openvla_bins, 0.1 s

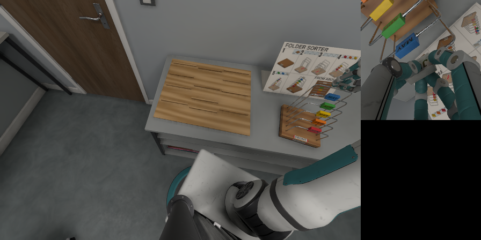R 676 -148 603, 8 23 97, 35 -92 19, 10, tips 0 -13 147, 28 -9 150, 7 11 149, -7 11 149, -27 -8 150. Base. Camera 765, 0 -43 -90

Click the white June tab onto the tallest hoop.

132 126 131 129 128 129 0 128 128 128 128 128 128 128 128 128 128 128 128 128 128 128 128 128 128
